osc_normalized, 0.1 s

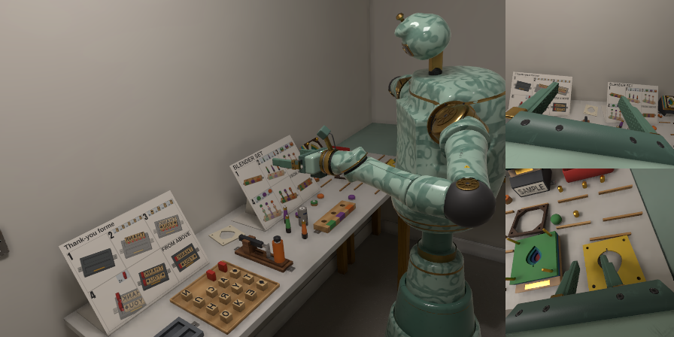R -10 -694 55, 59 -31 -74, -47 -88 0, 39. L 466 193 434, 79 -60 -7, -61 -79 -11, 110. Base. Camera 393 1269 837, 16 -92 -37, -98 -12 -12

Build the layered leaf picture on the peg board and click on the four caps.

[0.010, -0.007, -0.019, 0.000, 0.000, 0.000, 0.29, 0.000, 0.000, 0.000, 0.000, 0.000, 0.000, -1.00, 0.000, 0.000, 0.000]
